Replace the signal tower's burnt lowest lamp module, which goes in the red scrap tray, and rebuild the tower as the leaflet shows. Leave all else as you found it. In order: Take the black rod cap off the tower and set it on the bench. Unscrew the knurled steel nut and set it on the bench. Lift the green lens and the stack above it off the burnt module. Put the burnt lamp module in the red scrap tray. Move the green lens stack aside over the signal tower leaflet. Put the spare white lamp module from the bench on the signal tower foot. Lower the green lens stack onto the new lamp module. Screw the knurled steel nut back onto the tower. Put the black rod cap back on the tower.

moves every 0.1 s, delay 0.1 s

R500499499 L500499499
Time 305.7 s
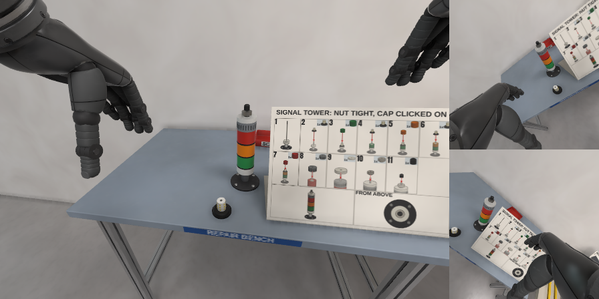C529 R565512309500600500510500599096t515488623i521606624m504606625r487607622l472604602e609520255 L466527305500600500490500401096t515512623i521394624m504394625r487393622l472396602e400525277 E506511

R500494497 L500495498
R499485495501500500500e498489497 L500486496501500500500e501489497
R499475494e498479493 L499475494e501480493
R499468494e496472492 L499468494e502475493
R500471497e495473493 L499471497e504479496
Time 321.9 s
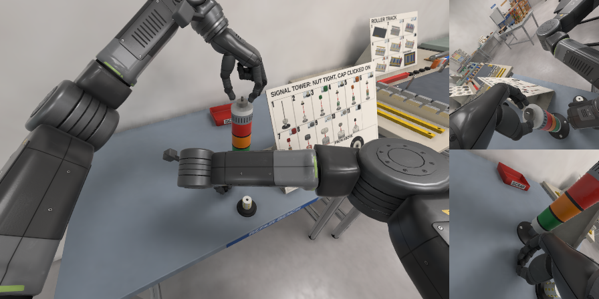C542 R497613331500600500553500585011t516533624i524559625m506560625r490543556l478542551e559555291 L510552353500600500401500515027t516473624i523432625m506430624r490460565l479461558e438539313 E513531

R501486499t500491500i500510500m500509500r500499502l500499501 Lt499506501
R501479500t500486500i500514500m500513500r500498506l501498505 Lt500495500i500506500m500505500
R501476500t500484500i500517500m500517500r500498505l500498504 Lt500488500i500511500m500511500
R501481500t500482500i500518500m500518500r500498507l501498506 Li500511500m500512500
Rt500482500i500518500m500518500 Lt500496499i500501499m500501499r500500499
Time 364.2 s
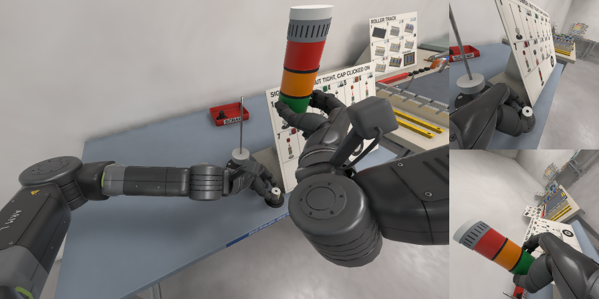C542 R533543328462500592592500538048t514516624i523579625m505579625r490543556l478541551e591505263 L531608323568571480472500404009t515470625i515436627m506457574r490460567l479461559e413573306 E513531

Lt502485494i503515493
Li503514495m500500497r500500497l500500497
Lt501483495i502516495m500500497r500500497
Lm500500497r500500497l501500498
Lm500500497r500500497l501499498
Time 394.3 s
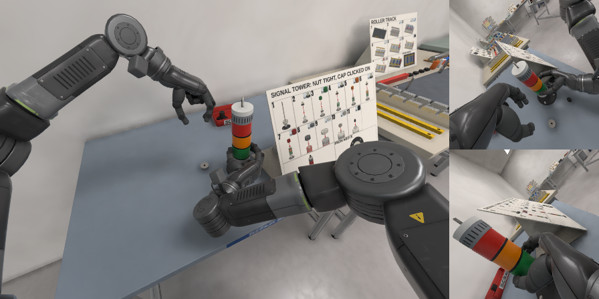C542 R511594352487502599599501513049t515514625i524578625m507579625r490543556l478541551e556557291 L479568355500600500404500472040t515481624i523426626m506426626r490459566l479461560e401545301 E513531

L500520499500502501500
L500517499
Rt503524495 L501514499500500500500
L501508498
hold
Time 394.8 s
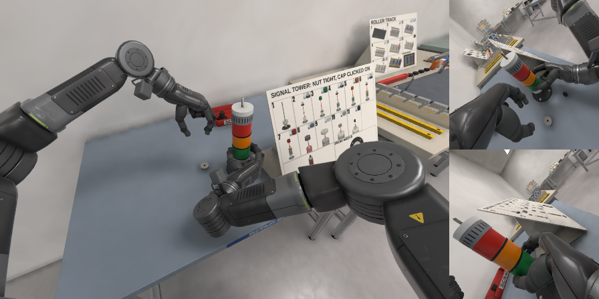C542 R511594352487502599599501513049t515514625i524578625m506579625r490543556l478541551e556557291 L478578355500600500403500476040t515481624i523426626m506426626r490459566l479461560e400549301 E513531

hold
hold
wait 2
L501505499t500497500i500502500m500502500
L501513499t500494499i500503499m500503499
L501527499t500498500i500502500m500502500
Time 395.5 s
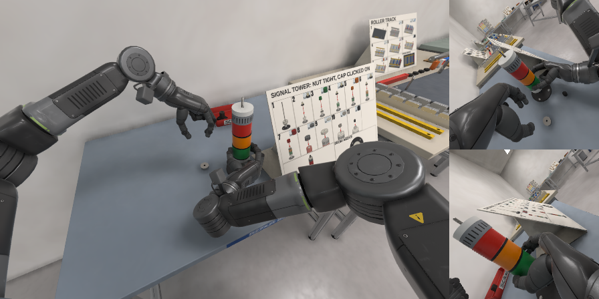C542 R511594352487502599599501513049t515514624i524579625m506579625r490543556l478541551e556557291 L479580355500600500403500476038t515480624i523427626m506427626r490459566l479461560e400550301 E513531

L501537499
L501546499e496516498
L501548499
L501544499
L501536498
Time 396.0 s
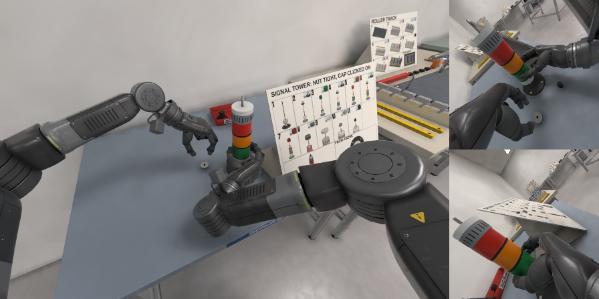C542 R510593352487502599599501513049t515514624i524579625m506579625r490543556l478541551e556557291 L479600355500600500403500476035t515478624i523428626m506428626r490459566l479461560e398556300 E513531

L501527498
L501520499
L501514499
L501512499
L501506499
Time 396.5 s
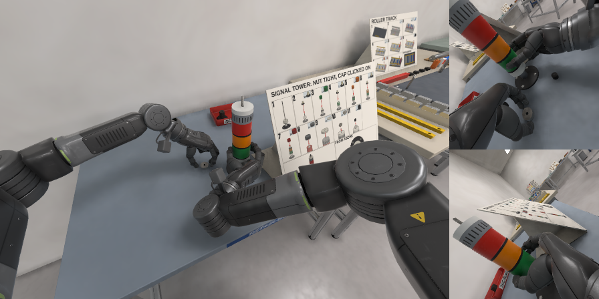C542 R510593351487502599599501513049t515514624i524579625m506579625r490543556l478541551e556557291 L479612354500600500403500476035t515478624i523428626m506428626r490459566l479461560e398562299 E513531

Lt500498500i500504500m500503500
Lt500493500i500509500m500509500
Lt500489500i500512500m500512500
Lt500489500i500506500m500506500
Lt500500499i500502499m500501499
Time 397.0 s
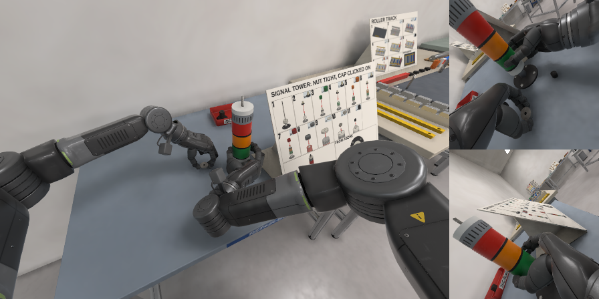C542 R510593352487502599599501513049t515514624i524579625m506579625r490543556l478541551e556557291 L479613355500600500403500476022t515473625i524436626m506436626r490459566l479461560e398563299 E513531

Lt501492497i499504498m500504497r500500499l500500499
Lt501485495i499508497m500508496r500500497l501500497
Lt502480494i499509497m500510496
Li499509497r500500497
Lt502481494i498510497r500500497l501500498
